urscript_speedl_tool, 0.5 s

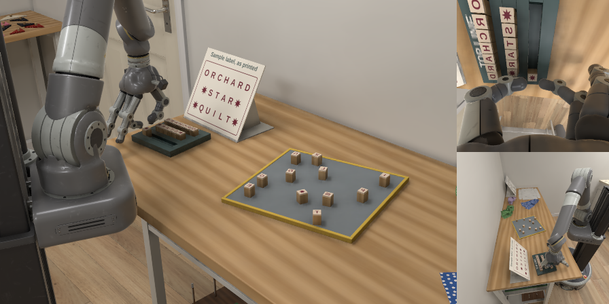R -271 699 1648, -1 100 -1, -71 -2 -71, 21, tips 0 -23 157, 30 110 168, 0 21 161, -30 111 168. Base. Camera 748, -2 44 90, 100 5 0

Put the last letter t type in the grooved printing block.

speedl(in_tool([0.054, 0.005, -0.049, 0.01, -0.01, 0.45]), a=5)
rq_move(220)
set_thumb([0.000, 0.000, 0.000])
set_index([0.000, 0.022, -0.016])
set_middle([0.000, 0.000, 0.000])
set_ring([0.000, 0.019, -0.015])
set_base([0.000, 0.000, 0.000])
